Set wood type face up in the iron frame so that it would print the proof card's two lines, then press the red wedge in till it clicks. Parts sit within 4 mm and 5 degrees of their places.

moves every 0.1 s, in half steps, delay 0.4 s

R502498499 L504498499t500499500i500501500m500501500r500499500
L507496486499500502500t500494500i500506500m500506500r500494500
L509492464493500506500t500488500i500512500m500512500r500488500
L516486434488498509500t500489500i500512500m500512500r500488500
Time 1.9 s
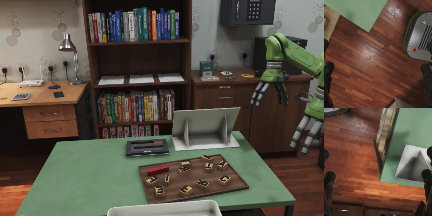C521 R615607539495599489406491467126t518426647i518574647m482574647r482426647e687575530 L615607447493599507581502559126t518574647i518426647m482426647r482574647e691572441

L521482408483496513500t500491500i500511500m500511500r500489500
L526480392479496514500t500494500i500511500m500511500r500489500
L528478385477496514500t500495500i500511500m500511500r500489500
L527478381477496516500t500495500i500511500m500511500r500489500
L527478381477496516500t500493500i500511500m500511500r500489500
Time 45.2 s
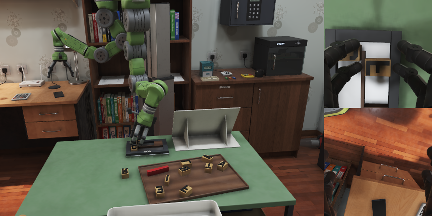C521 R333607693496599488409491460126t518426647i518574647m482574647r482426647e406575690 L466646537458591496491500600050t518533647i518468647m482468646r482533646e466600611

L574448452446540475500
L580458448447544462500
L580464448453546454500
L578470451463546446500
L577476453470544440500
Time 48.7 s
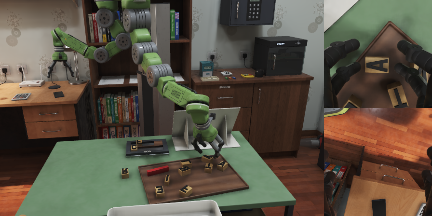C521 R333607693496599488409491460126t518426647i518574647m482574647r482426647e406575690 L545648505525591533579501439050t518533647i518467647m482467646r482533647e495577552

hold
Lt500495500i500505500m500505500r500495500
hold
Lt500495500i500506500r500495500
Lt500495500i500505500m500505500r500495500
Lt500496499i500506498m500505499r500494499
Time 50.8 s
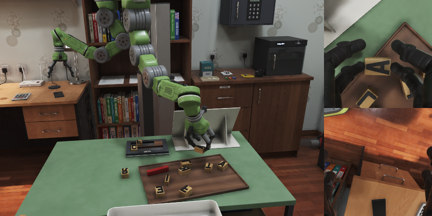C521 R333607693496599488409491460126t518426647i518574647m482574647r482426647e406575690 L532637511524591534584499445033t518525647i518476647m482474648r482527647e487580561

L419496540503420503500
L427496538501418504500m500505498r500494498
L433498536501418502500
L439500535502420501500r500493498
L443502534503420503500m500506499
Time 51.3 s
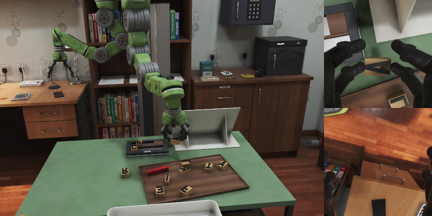C521 R333607693496599488409491460126t518426647i518574647m482574647r482426647e406575690 L507635523500591541600499503033t518525647i518476647m482474647r482527647e481575570

L446504531501418504500
L450506530501418502500m500507499
L452506529501420502500r500493498
L454506529501420502500m500508499
L455510526501422502500
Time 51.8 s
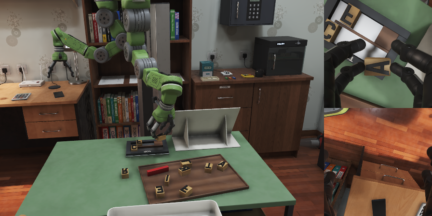C521 R333607693496599488409491460126t518426647i518574647m482574647r482426647e406575690 L490635531472591530573500568033t518525647i518476647m482474647r482526647e478576583

L459514523501428502500r500493498
L466518519501438502500m500508498
L476526512501456502500m500509498r500492498
L487534505501478502500
L488530501
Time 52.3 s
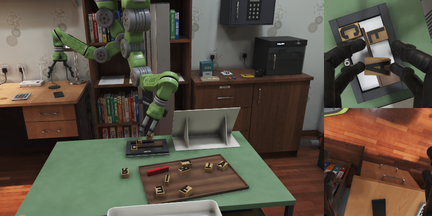C521 R333607693496599488409491460126t518426647i518574647m482574647r482426647e406575690 L477637537459591504512500599033t518525647i518476647m482474647r482526647e470592602

L479518499m500509497
L473506499r500491498
L471500499
L477498500m500510498
L488500501
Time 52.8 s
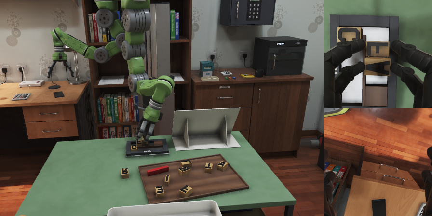C521 R333607693496599488409491460126t518426647i518574647m482574647r482426647e406575690 L471644538458591496491500600033t518525647i518476647m482474647r482526647e466599609

L498500501
Lm500510497r500490498
hold
hold
hold
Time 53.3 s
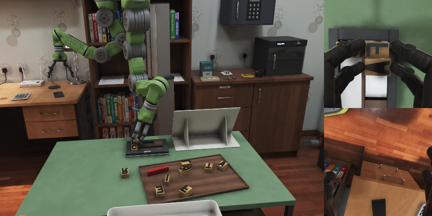C521 R333607693496599488409491460126t518426647i518574647m482574647r482426647e406575690 L467644537458591496491500600033t518525647i518476647m482474647r482526647e466600611

Lr500489498
L499500498500498500500
L499502498500496500500m500510498
L499506498r500488497
L502510499
L502512499m500511497
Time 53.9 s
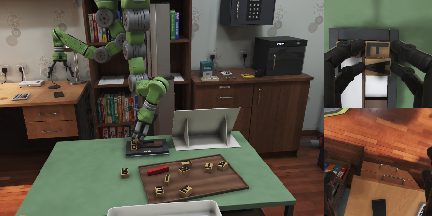C521 R333607693496599488409491460126t518426647i518574647m482574647r482426647e406575690 L467644537458591496491500600033t518525647i518476647m482475646r482526647e466600610

L502512499
L500512500r500488496
hold
Lm500512497
L500500500
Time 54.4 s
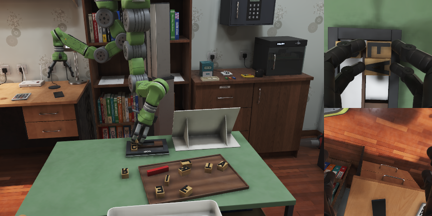C521 R333607693496599488409491460126t518426647i518574647m482574647r482426647e406575690 L467647537458591496490500599033t518525647i518476647m482474647r482526647e466600611

Lr500487497
hold
hold
hold
hold
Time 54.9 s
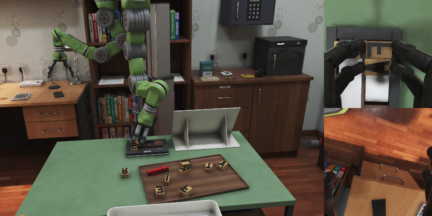C521 R333607693496599488409491460126t518426647i518574647m482574647r482426647e406575690 L467647537458591496490500599033t518525647i518476647m482475647r482526647e466600611

L502500501t500505500i500495500m500507497r500491497
Lt500508500i500491500m500503498r500496498
Lm500501498r500498498
Lm500501499r500499498
Lm500500499r500500499
Lm500499500r500501500
Lm500498500r500502500
Lm500497500r500503500
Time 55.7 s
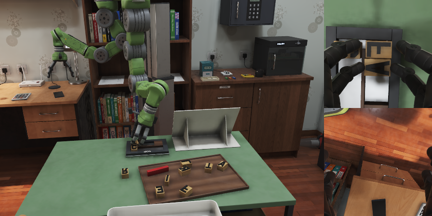C521 R333607693496599488409491460126t518426647i518574647m482574647r482426647e406575690 L467647537458591496490500599049t518532647i518467647m482473646r482526645e466600611

L500492500m500496501r500504501
L500476500m500496501r500504501
L508462492r500504501
L524452475498504501500
L544454453489514499500
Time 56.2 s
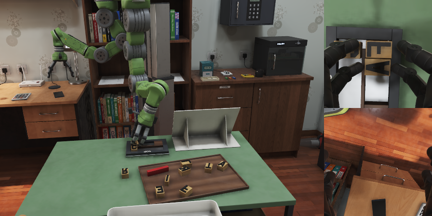C521 R333607693496599488409491460126t518426647i518574647m482574647r482426647e406575690 L467647537458591496490500599050t518533647i518467647m482470646r482529645e466600611

L561466432479530497500
L569478424469546494500
L566486429460558490500
L555490440457562486500
L547494451457564484500
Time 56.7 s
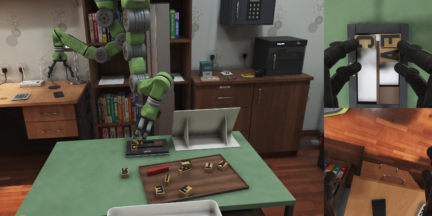C521 R333607693496599488409491460126t518426647i518574647m482574647r482426647e406575690 L475637528458591493500508600050t518533647i518467647m482468646r482533646e470598600

L540496456458564482500
L536498462458564480500
L532498465459564478500
L531498467460564475500
L529498470464562472500
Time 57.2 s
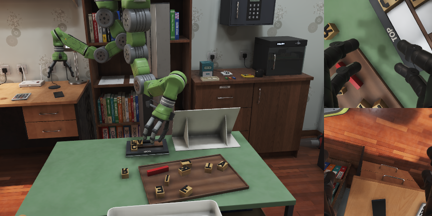C521 R333607693496599488409491460126t518426647i518574647m482574647r482426647e406575690 L489635512462591482554537576050t518533647i518467647m482467646r482533646e477596589

L528498472465562470500
L526500473467564467500
L526500475469564467500
L524500475470564464500
L523500476472564464500
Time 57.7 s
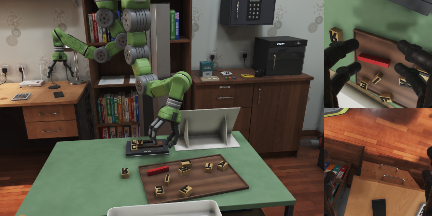C521 R333607693496599488409491460126t518426647i518574647m482574647r482426647e406575690 L498634502470591471593534512050t518533647i518467647m482467646r482533646e479596586

L521500476475562461500
L521500478477562460500
L519500478481564459500
L519500478483564457500
L520500480485564457500
